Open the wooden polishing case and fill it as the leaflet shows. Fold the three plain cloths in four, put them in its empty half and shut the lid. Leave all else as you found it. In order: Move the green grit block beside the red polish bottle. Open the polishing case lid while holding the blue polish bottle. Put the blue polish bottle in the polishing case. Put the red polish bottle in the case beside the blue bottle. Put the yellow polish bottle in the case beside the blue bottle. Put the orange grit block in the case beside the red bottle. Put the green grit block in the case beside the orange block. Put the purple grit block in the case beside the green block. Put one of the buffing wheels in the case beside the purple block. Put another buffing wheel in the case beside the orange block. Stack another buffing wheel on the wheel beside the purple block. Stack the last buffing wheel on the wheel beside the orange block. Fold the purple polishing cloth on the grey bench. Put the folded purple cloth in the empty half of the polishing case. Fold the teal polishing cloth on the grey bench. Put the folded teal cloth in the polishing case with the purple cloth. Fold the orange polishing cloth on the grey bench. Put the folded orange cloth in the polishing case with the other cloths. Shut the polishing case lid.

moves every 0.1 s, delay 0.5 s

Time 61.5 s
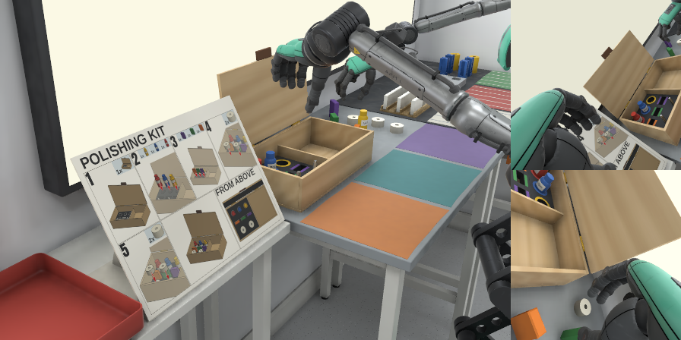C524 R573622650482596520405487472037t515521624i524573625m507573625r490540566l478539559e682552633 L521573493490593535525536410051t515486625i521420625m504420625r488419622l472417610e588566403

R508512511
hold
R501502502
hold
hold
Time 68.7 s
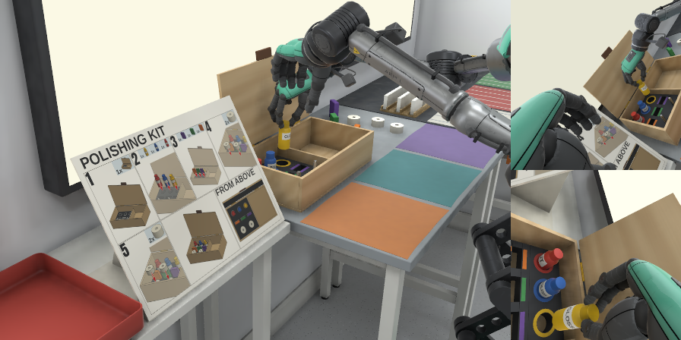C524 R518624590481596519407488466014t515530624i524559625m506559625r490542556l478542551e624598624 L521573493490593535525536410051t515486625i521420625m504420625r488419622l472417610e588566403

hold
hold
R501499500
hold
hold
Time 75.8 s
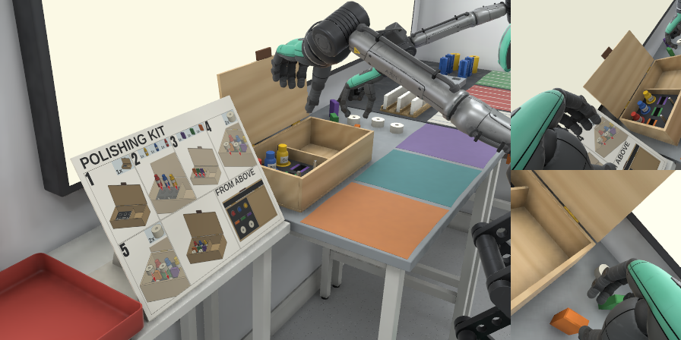C524 R572633638500600500405500532035t515522624i524572626m506572626r490540566l478539559e675555636 L521573493490593535525536410051t515486625i521420625m504420625r488419622l472417610e588566403

R500513499t501502500m500499500
R500514499t500501500i500499500
R500513500
R501511500t500505499i500497499m500497499r500500499
R500510500t500501500i500499500m500499500r500501500
R500507500t501505499i500497499m500497499r500500499
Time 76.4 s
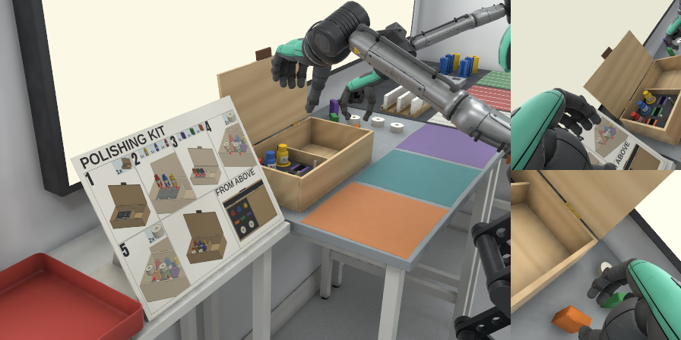C524 R572637638500600500405500532034t515522624i524571626m506571626r490540566l478539559e674556636 L521573493490593535525536410051t515486625i521420625m504420625r488419622l472417610e588566403

R500505500t500499500i500500501m500499500r500500501
R500502500500501500500
Ri500501500m500501500
R500500500
Rt500501500i500495499m500498500
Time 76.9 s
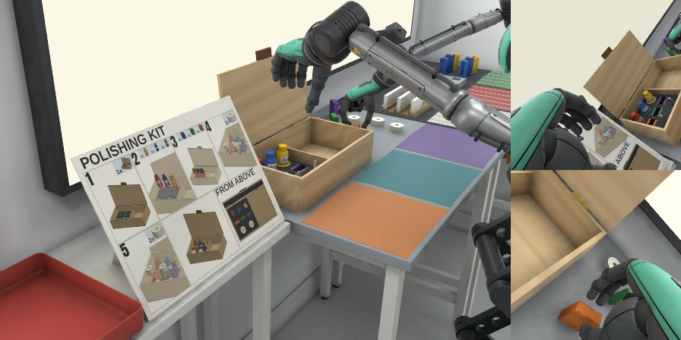C524 R572642638500600500405500532029t515525624i524569625m506569625r490540566l478539559e672559637 L521573493490593535525536410051t515486625i521420625m504420625r488419622l472417610e588566403

Rt500504500m500496500
Ri500496500
Rt500504500i500497500m500495500
Rt500503500i500497500m500496500
Rt500503500i500496500m500496500
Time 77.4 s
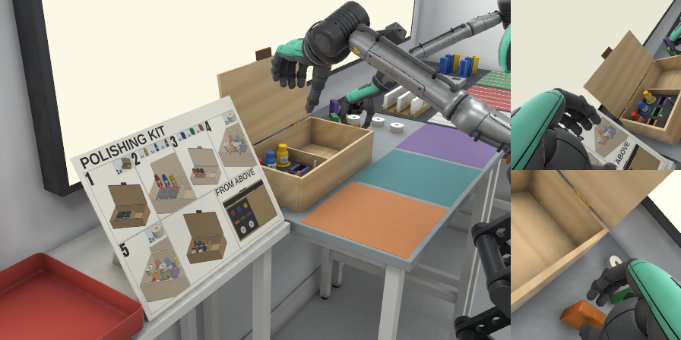C524 R572643638500600500406500533029t515525624i524568625m506569625r490540566l478539559e672559637 L521573493490593535525536410051t515486625i521420625m504420625r488419622l472417610e588566403

Rt500503500i500496500m500495500
Rt500503500i500496500
Rt500501500i500496500m500495500
Ri499500500m500499500
Rt501508498i499498499m500498498r500500498l501500499
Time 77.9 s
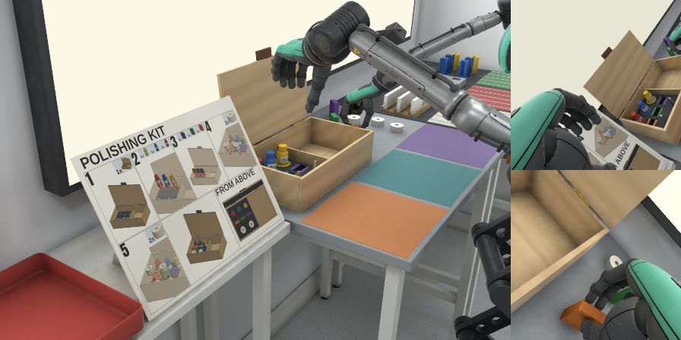C524 R572643638500600500406500533016t515531624i524561625m506562625r490540566l478539559e672559637 L521573493490593535525536410051t515486625i521420625m504420625r488419622l472417610e588566403

Rt501514496i499496498m500496497r500500497l501500497
Rt501515495i500495498m500494497
Rt501513496i499493498r500500497
Rm499493497r500500497l501501497
hold
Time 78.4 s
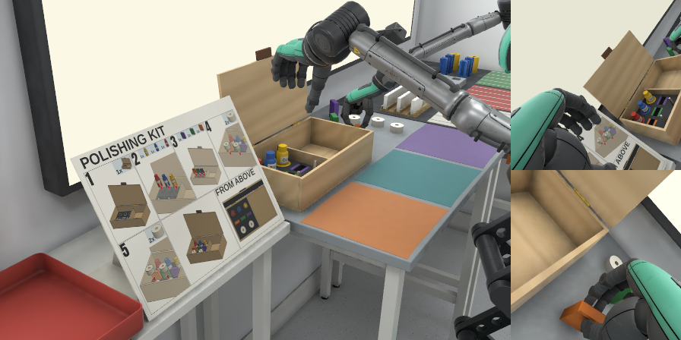C524 R572643638500600500406500533013t515532624i523560625m506559625r490540566l479539559e672559637 L521573493490593535525536410051t515486625i521420625m504420625r488419622l472417610e588566403

Rr500500497
Rr500500497l500500498
R500496500
R501491500r500501497l500500498
R501483500
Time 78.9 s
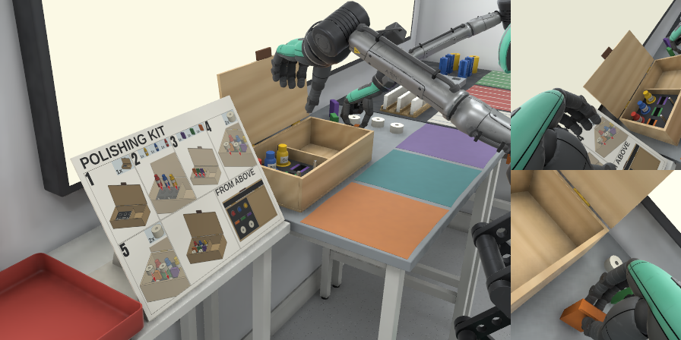C524 R572643638500600500406500533011t515533624i523559625m506559625r490540561l479540555e672559637 L521573493490593535525536410051t515486625i521420625m504420625r488419622l472417610e588566403

R500475499
R499470499r500501499l500501499
R498468498
R495467493
R489464486m500494498r499501499l500501499
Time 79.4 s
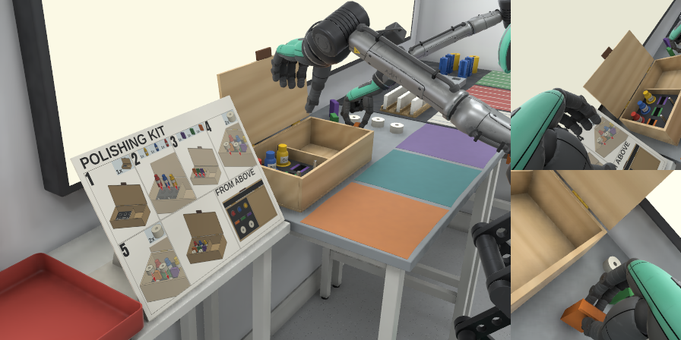C524 R572639638500600500406500533011t515533624i523559625m506559625r490540557l479540552e673558637 L521573493490593535525536410051t515486625i521420625m504420625r488419622l472417610e588566403

R483464480
R479467474
R475476468500502500500
R471488461500504500500
R467496456499506501500
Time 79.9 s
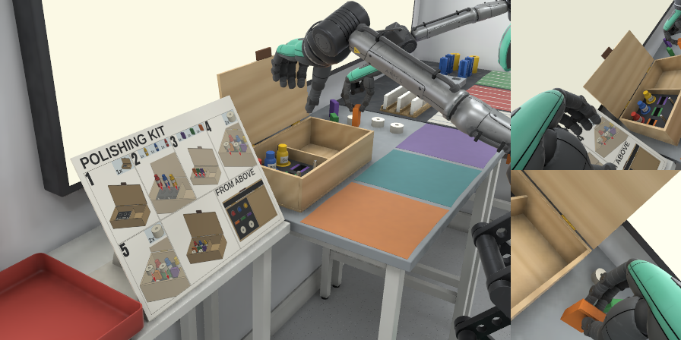C524 R570624635500600501406500533011t515533624i523559625m506559625r490541557l478541551e675554635 L521573493490593535525536410051t515486625i521420625m504420625r488419622l472417610e588566403

R465499453500506501500
R465499452500506501500e436554484
R466500451500506500500t500512496r500501500e436539478
R466500451500506500500
R466500451501506501500
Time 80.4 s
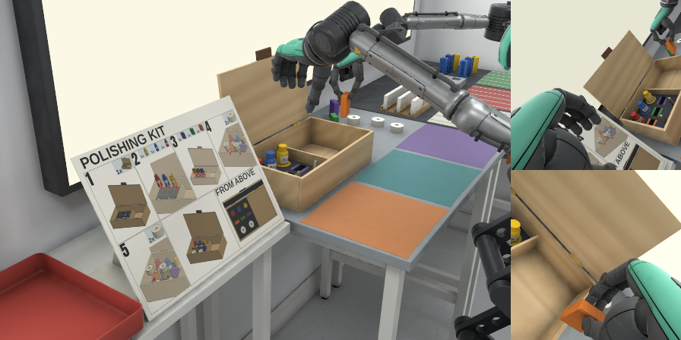C524 R557614618500600500407500537011t515533624i523559625m506559625r490542556l478542551e659576639 L521573493490593535525536410051t515486625i521420625m504420625r488419622l472417610e588566403

R466500451501506501500
R466500451500506501500
R466500452500506501500
R467501454500505501500
R469503457500504501500
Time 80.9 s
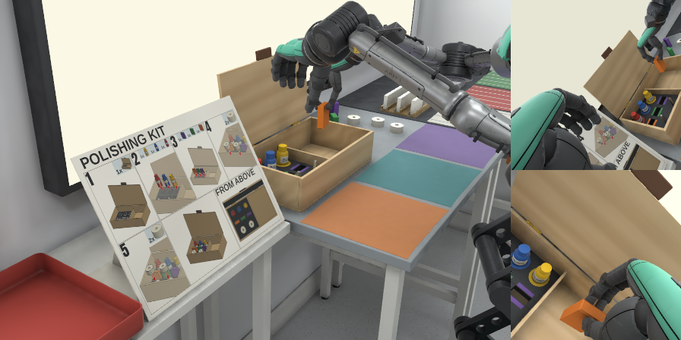C524 R537614593499600501412499548011t515533624i523559625m506559625r490543556l478542551e628595628 L521573493490593535525536410051t515486625i521420625m504420625r488419622l472417610e588566403

R471505462e472495467
R474509468
R478512475
R484517482
R491519490
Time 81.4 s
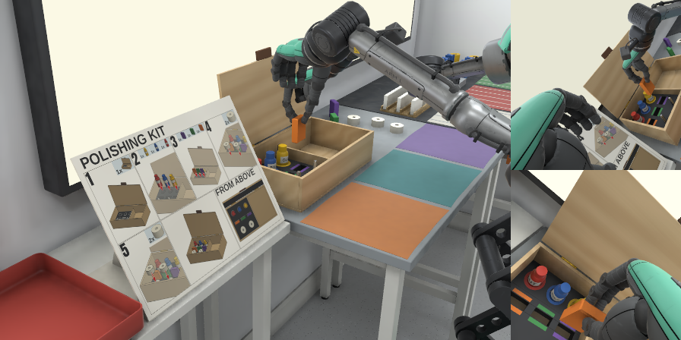C524 R522614572498600501417498555011t515533624i523559625m506559625r490543556l478542551e606598608 L521573493490593535525536410051t515486625i521420625m504420625r488419622l472417610e588566403

R495521495
R498522498
R499520498
R499517499
R499513500
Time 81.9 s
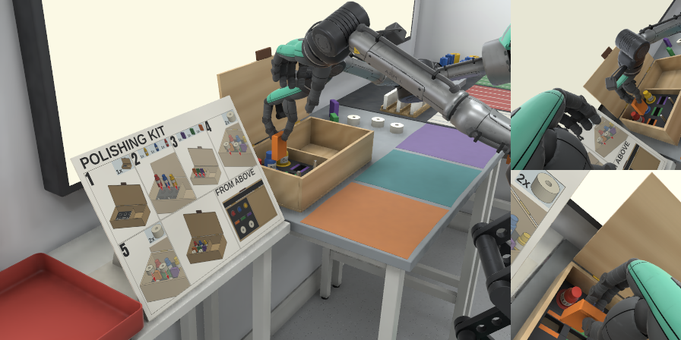C524 R512621560498600501417498556011t515533624i523559625m506559625r490543556l478542551e598598597 L521573493490593535525536410051t515486625i521420625m504420625r488419622l472417610e588566403

R500510501
R501506500
hold
R500500500
hold
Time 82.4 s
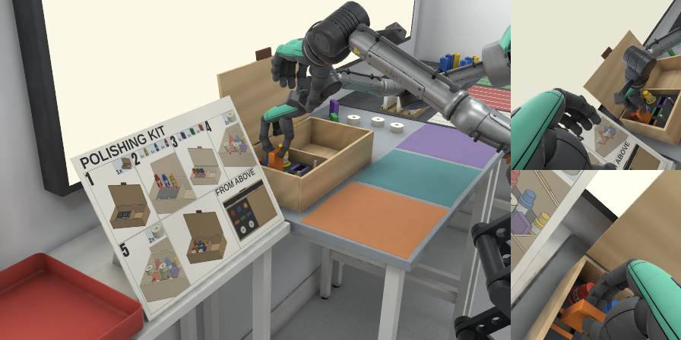C524 R511631559498600501417498556011t515533624i523559625m506559625r490543556l478542551e600601596 L521573493490593535525536410051t515486625i521420625m504420625r488419622l472417610e588566403

hold
R501500500
R500501500500501500500
R500503500
R500503500500502501500
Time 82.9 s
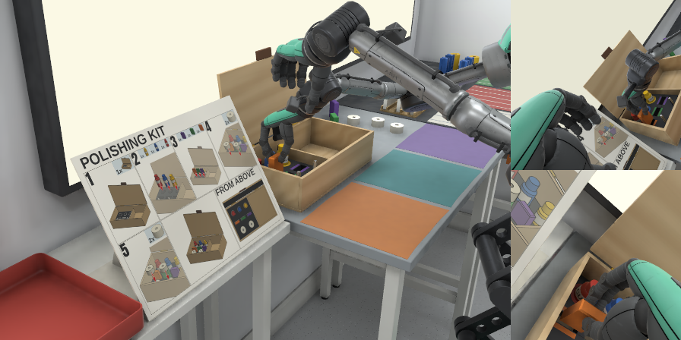C524 R511632559498600501417498556011t515533624i523559625m506559625r490543556l478542551e600602596 L521573493490593535525536410051t515486625i521420625m504420625r488419622l472417610e588566403

R500504501
R500504501
R500504500
R500504500
R500504500
R500504500
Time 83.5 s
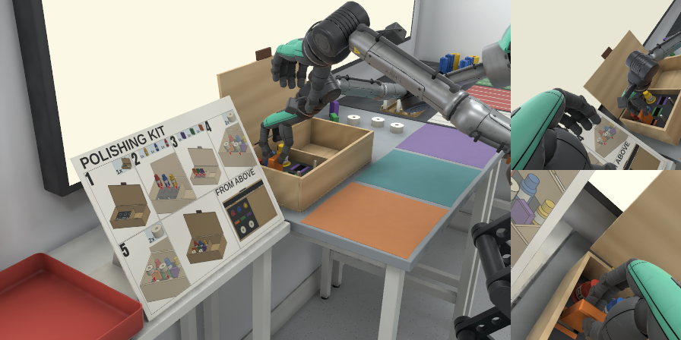C524 R511634559497600501418497557011t515533624i523559625m506559625r490543556l478542551e600603596 L521573493490593535525536410051t515486625i521420625m504420625r488419622l472417610e588566403

R500503500
R500503500
R501503500
R501502500
R500501500
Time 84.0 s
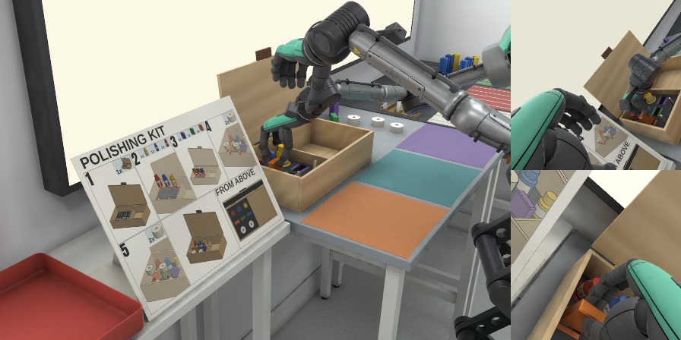C524 R511636560497600501418497557011t515533624i523559625m506559625r490543556l478542551e601604596 L521573493490593535525536410051t515486625i521420625m504420625r488419622l472417610e588566403

hold
hold
hold
R501500500t501512497i500494498m499493497
R501502500
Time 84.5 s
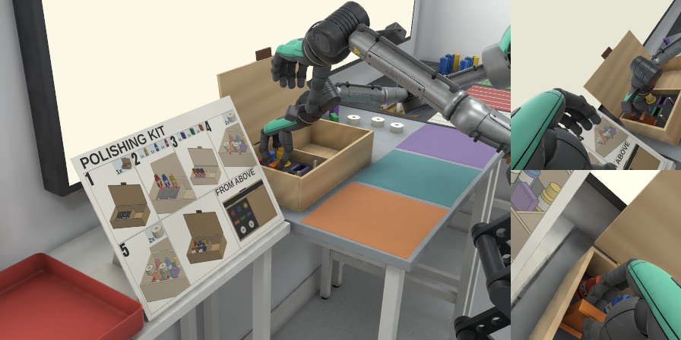C524 R511637560497600501418497557011t515533624i523559625m506559625r490543556l478542551e601604595 L521573493490593535525536410051t515486625i521420625m504420625r488419622l472417610e588566403

R500504500
R500505500e499498501
R500505500
R500505501
R500505500
R500503500
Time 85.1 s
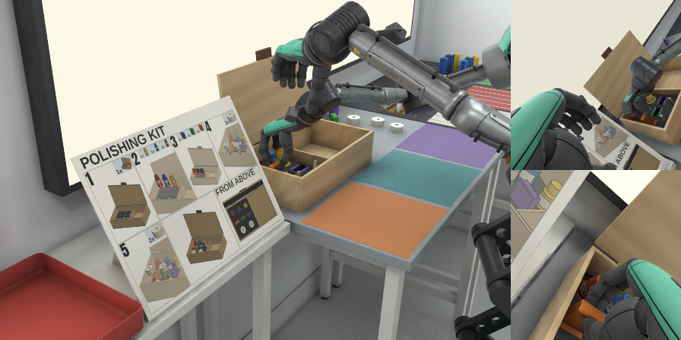C524 R511638559497600501418497557011t515532624i524559625m506559625r490543556l478542551e601604595 L521573493490593535525536410051t515486625i521420625m504420625r488419622l472417610e588566403

R501501500501500500500
R501500500
hold
hold
Rt500506498i499497499m500497499
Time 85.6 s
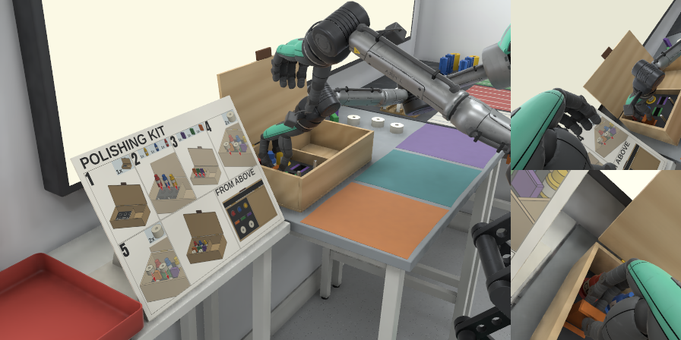C524 R511641560497600501418497557011t515532624i524559625m505559625r490543556l478542551e601604596 L521573493490593535525536410051t515486625i521420625m504420625r488419622l472417610e588566403

Rt500501500i500499500m500499500
Rt500499500i500501500m500501500
Rt500499500i500502500m500502500
Rt500498500i500503500m500503500
Rt500497500i500503500m500503500
Ri500503500m500503500
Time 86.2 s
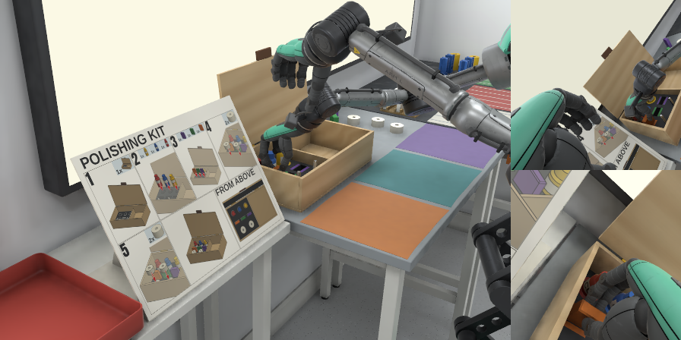C524 R511641560497600502418497558012t515532624i524559625m506559625r490543556l478542551e601604596 L521573493490593535525536410051t515486625i521420625m504420625r488419622l472417610e588566403

R500500500t500499500i500503500m500503500r500498503l500499501
Rr500498506l500498505
Rr500499505l500498504
Rm501501500r500500503l501499506
Rr500500502
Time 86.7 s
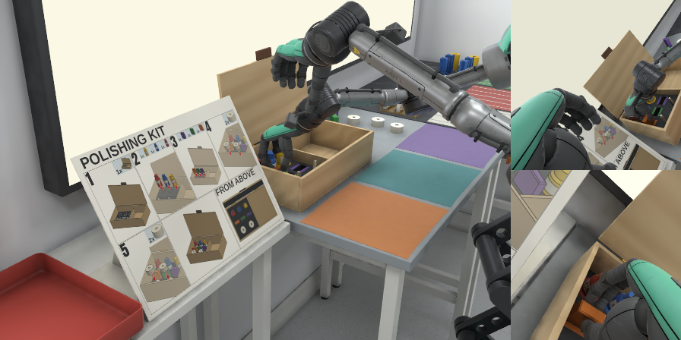C524 R511641560497600502418497557019t514529624i524562625m506563626r490543556l478542551e601604596 L521573493490593535525536410051t515486625i521420625m504420625r488419622l472417610e588566403

Rr500500502l501500504
Rr500500502l500500502
Rr500500502
R500499500r500500502l500500501
R500496500
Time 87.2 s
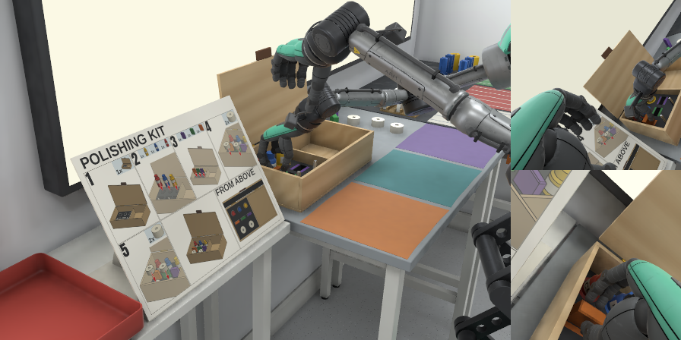C524 R511641560497600502418497557022t514528624i524565625m506565626r490541562l478539556e601604596 L521573493490593535525536410051t515486625i521420625m504420625r488419622l472417610e588566403

R500493500
R500489500r500499501
R501485500t501499500i500501500m500501500
R502479501
R504474503t500498500i500503500m500502500
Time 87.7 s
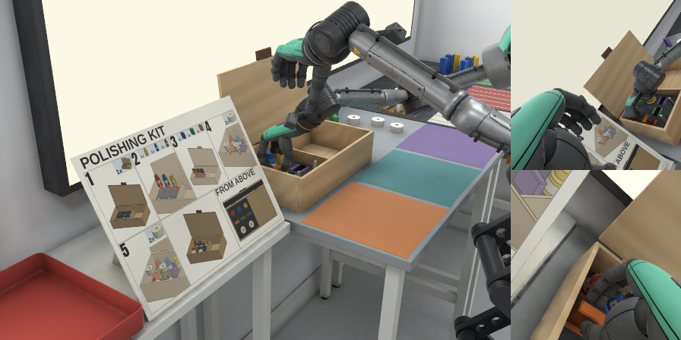C524 R511641560497600502418497558022t514528624i524565625m507566626r490541565l478539559e601604596 L521573493490593535525536410051t515486625i521420625m504420625r488419622l472417610e588566403

R506470506
R509470510t500498500m500502500
R514477521500497499500
R521486532500494499500i500501500e520497534
R526494543500492499500t500499500e531499543
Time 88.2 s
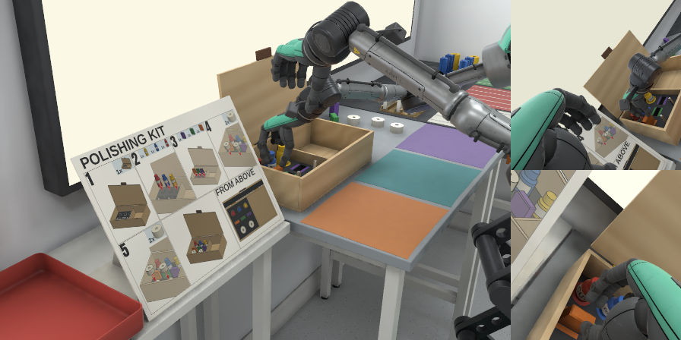C524 R512632560497600502418496557024t515527624i524566625m507567626r490540566l478539560e600602596 L521573493490593535525536410051t515486625i521420625m504420625r488419622l472417610e588566403

R528496547500491500500t500499500i500501500m500501500e538498544
R529498548500490499500
R530498548500490499500t500498500i500501500m500501500
R530498548500490499500
R529498548500491499500i500502500m500501500
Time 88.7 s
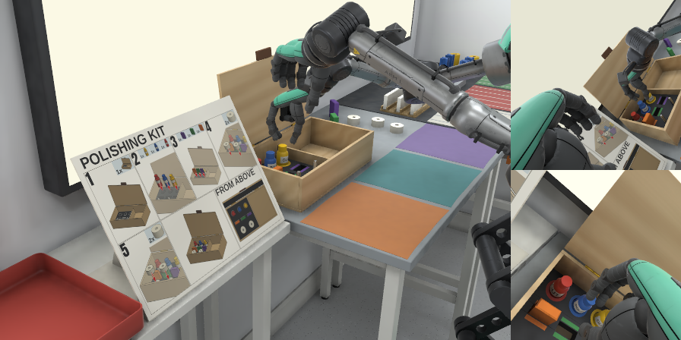C524 R520622572497600502415497552028t515525624i524569625m507569626r490540566l478539560e607600609 L521573493490593535525536410051t515486625i521420625m504420625r488419622l472417610e588566403

R529498548500491499500
R529498549500491499500t500499500m500502500
R529497549499490499500
R529498548499490499500t500499500i500501500
R529498548500490500500t500499500
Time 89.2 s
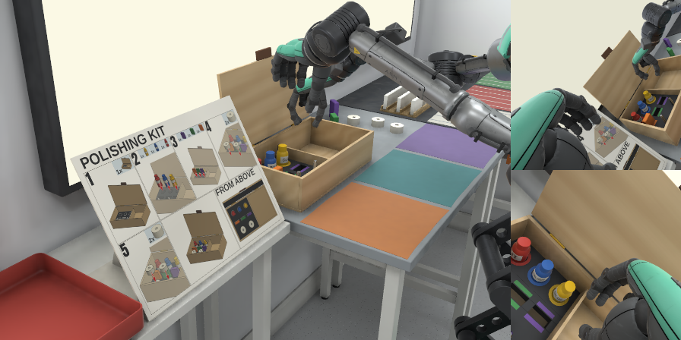C524 R534621596497600501407497537031t515523624i524570625m507570626r490540566l478539560e630596628 L521573493490593535525536410051t515486625i521420625m504420625r488419622l472417610e588566403

R528499548500490500500
R523500550500489499500
R516503551500487499500
R508507551500484499500
R504510551500483499500
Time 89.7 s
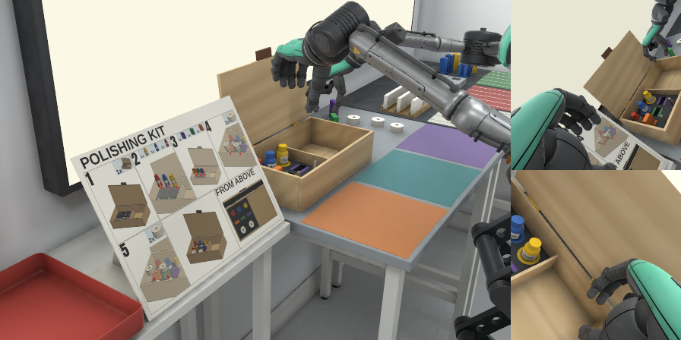C524 R549621620498600500402498520034t515523624i524572625m507572626r490540566l478539560e655581638 L521573493490593535525536410051t515486625i521420625m504420625r488419622l472417610e588566403

R502512549500483499500
R503512546500485500500
R504516535500489500500
R506519524501494500500
R505519515
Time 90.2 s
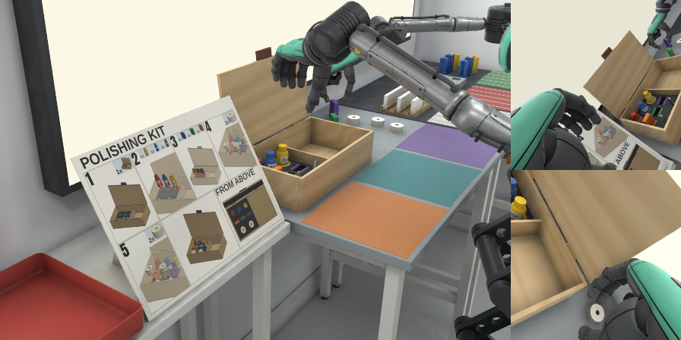C524 R556623645500600500400500497035t515522624i524572625m507572626r490540566l478539560e664571639 L521573493490593535525536410051t515486625i521420625m504420625r488419622l472417610e588566403

R504514510
R502508505
hold
hold
hold
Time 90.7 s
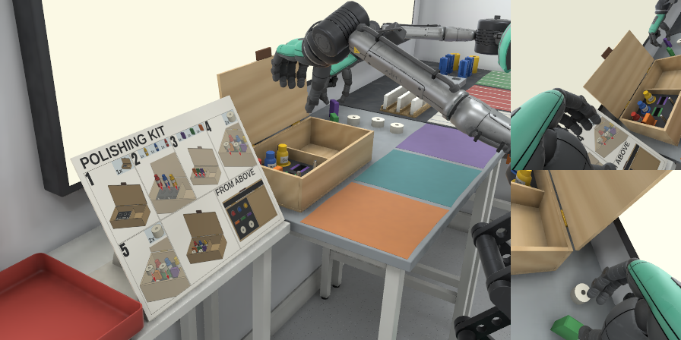C524 R558632662500600500402500481035t515522624i524572625m507572626r490540566l478539560e659578638 L521573493490593535525536410051t515486625i521420625m504420625r488419622l472417610e588566403

hold
R501502499
R500506499i500499500
R500510499500501500500
R500513500t500501500m500499500e500499500
R501514499500501500500
R500512500500501500500
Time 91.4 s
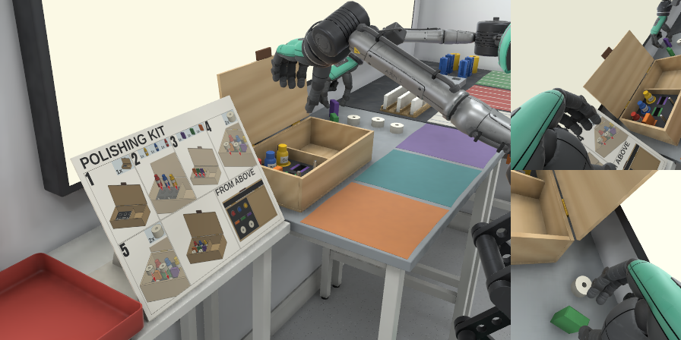C524 R559634662500600500402500481035t515522624i524572625m507572626r490540566l478539560e659579638 L521573493490593535525536410051t515486625i521420625m504420625r488419622l472417610e588566403

R500511499t501505499i499497500m500497499r500500499l501500499
R500509500t500502500i500498500m500498500r500501500l501500500
R500508500t500504499m500497499
R500506500t500499500m499500500r500500501
hold
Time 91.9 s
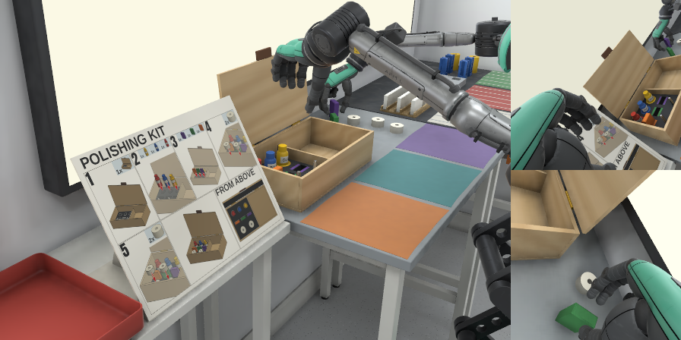C524 R559639662500600500402500483033t515523624i524571625m507571626r490540566l478539560e659579638 L521573493490593535525536410051t515486625i521420625m504420625r488419622l472417610e588566403

Rm500501500
Rt500501500i500497500m500498500
Rt500503500i500495500m500496500
Ri500495500m500496500
Rt500503500i500495500m500496500
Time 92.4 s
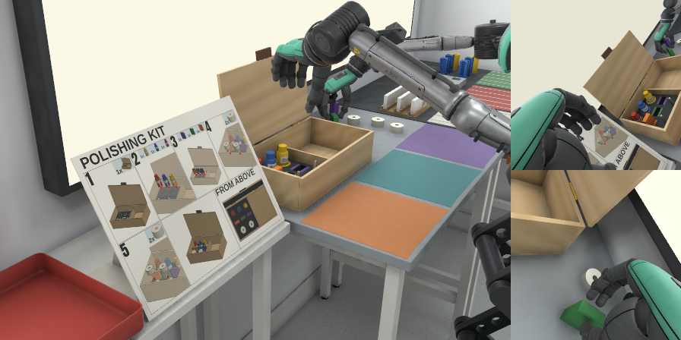C524 R559643662500600500401500483028t515526624i524569625m506568625r490540566l479539560e659580638 L521573493490593535525536410051t515486625i521420625m504420625r488419622l472417610e588566403

Rt500503500i500495500m500496500
Ri500495500m500496500
Rt500503500i500494500m500495500
Rt500503500i500494500m500495500
Rt500501500i499496500m500495500
Rt500499500i499498499m501500500
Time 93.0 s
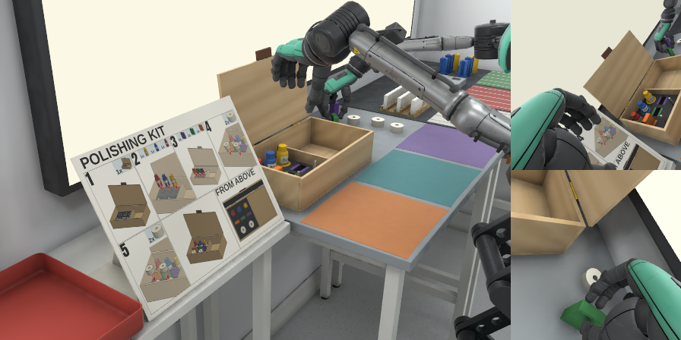C524 R559643662500600500401500483020t515528624i524563625m506564625r490540566l479539560e659580638 L521573493490593535525536410051t515486625i521420625m504420625r488419622l472417610e588566403

Rt500506499i499496499m500499499r500500499l500500499
Rt501513497i499495498m500497498r500500497l500500497
Rt502516495i499493497m499494497
Rt502514496r500500497
Rt502514496i498491497m499492497r500500497l501500498
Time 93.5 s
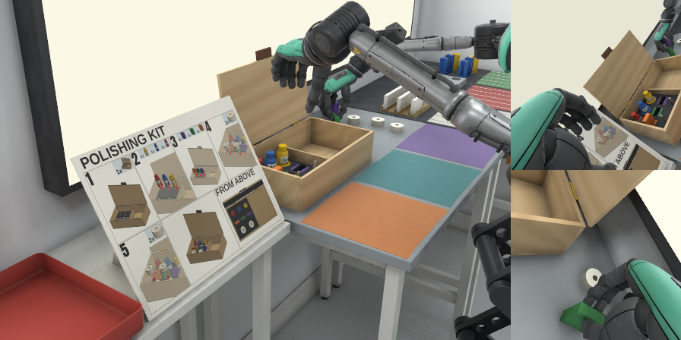C524 R559643662500600500401500483014t515529624i524557626m506558626r490540566l479539560e659580638 L521573493490593535525536410051t515486625i521420625m504420625r488419622l472417610e588566403

Rl501501498
Rm500493497r500500497l501501498
Rr500500497l500500498
R501497500
R501491500r500501497l500500498
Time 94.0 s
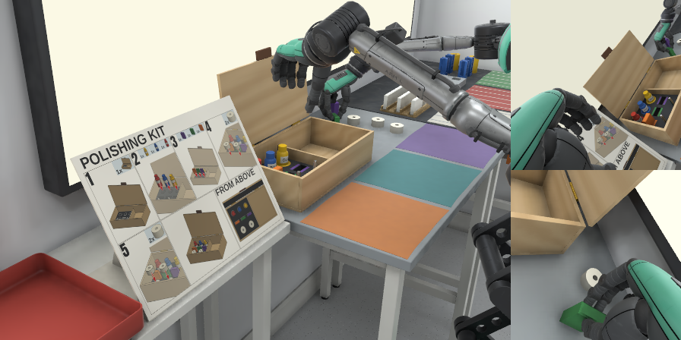C524 R559643662500600500401500483011t515531624i524557625m506558625r490540563l479539557e659580638 L521573493490593535525536410051t515486625i521420625m504420625r488419622l472417610e588566403

R501483499
R501475499
R502471496500501500500r499501499l500501499
R502469491500502500500
R502469482500505500500
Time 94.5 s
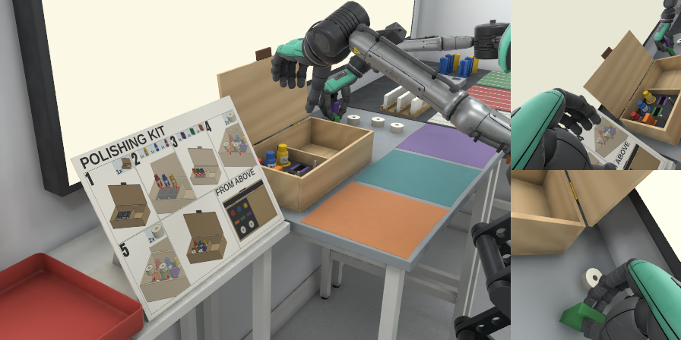C524 R559642662500600500401500483011t515531624i524556626m506558625r490540559l479540553e659580638 L521573493490593535525536410051t515486625i521420625m504420625r488419622l472417610e588566403

R501468473500507500500r500501499l500501499
R501469466499509500500
R500469464499510500500
R495474461499511500500
R488484457500513500500
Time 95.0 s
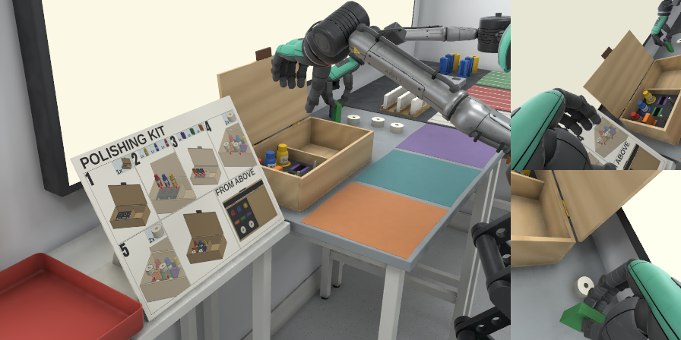C524 R560630659500600500401500485011t515531624i524556626m506558625r490541557l478541552e663573639 L521573493490593535525536410051t515486625i521420625m504420625r488419622l472417610e588566403

R481493452500514500500
R476498451499516500500
R474499450499516500500
R473500450500516500500
R474499449500516500500e448538486
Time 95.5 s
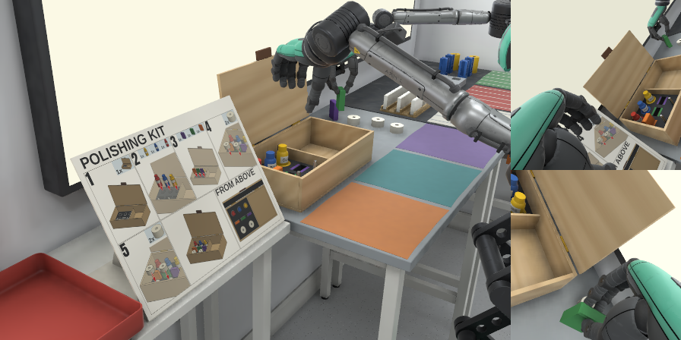C524 R559615642500600500400500501011t515531624i524556626m506558625r490542556l478542551e666567639 L521573493490593535525536410051t515486625i521420625m504420625r488419622l472417610e588566403

R474499448500516500500e445531481
R474499449500516500500e444525476
R474500449500516500500e443521471
R474500449500516501500e445515467
R474501449500516500500
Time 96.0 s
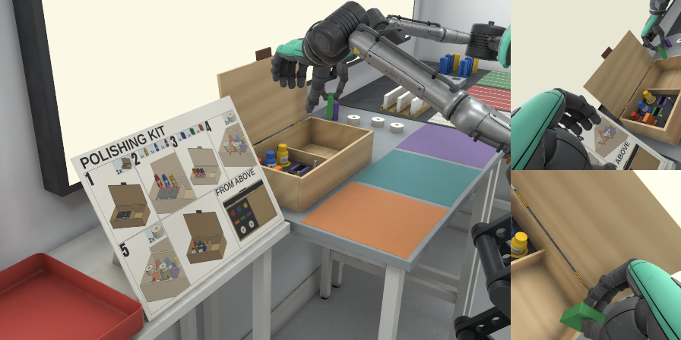C524 R547615618500600500404500528011t515531624i524556626m506558625r490542556l478542551e647587636 L521573493490593535525536410051t515486625i521420625m504420625r488419622l472417610e588566403

R474502453500513500500
R475506459501508500500
R477510466
R479513472500501500500
R483516480
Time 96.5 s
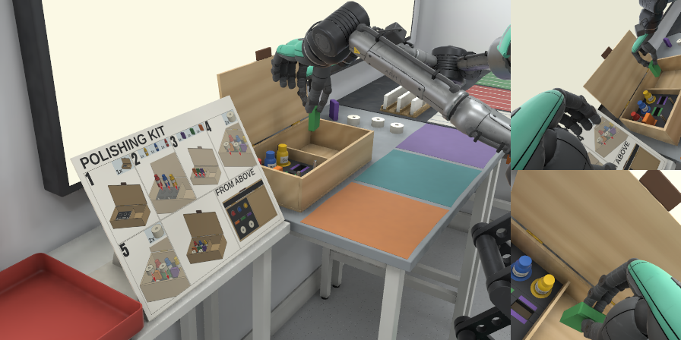C524 R533615592500600500415500553011t515531624i524556626m506558625r490542556l478542551e619597621 L521573493490593535525536410051t515486625i521420625m504420625r488419622l472417610e588566403

R489519487
R494521493
R497520496
R498518498
R499516499500500501500
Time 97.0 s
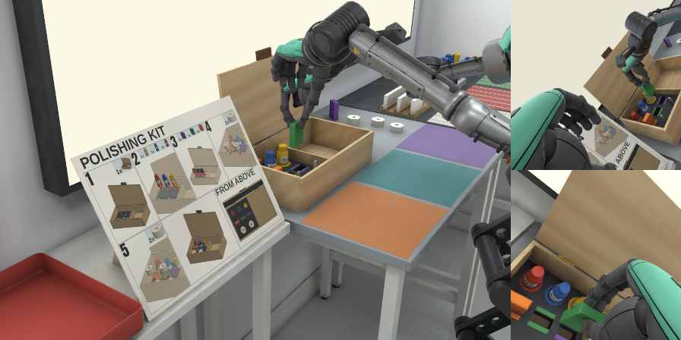C524 R522619574501600500421500562011t515531624i524556626m506558625r490542556l478542551e605599607 L521573493490593535525536410051t515486625i521420625m504420625r488419622l472417610e588566403

R500513500
R501510500
R501506500e501499502
hold
R500500501
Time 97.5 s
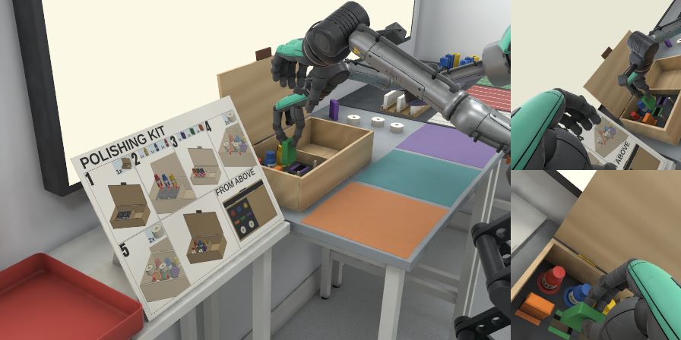C524 R519629571500600500421500562011t515531624i524556626m506558625r490542556l478542551e605602604 L521573493490593535525536410051t515486625i521420625m504420625r488419622l472417610e588566403

hold
Rt501515496i499492498m499494498r500501499
hold
R500500500
R500501500
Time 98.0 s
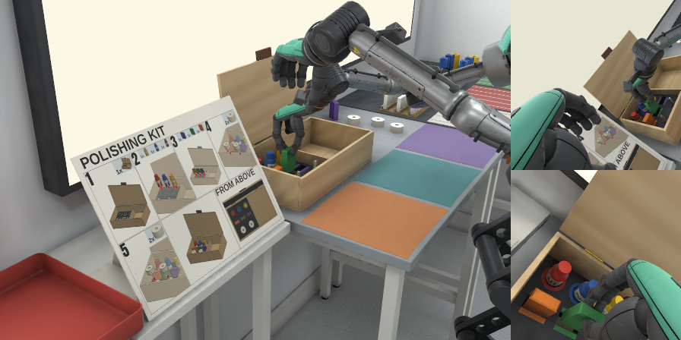C524 R519632571500600500421500562011t515531624i524556626m506558625r490542556l478542551e606603605 L521573493490593535525536410051t515486625i521420625m504420625r488419622l472417610e588566403

R500503500499500499500
R500504500
R500504500
R500504500
R500504500
R500504500
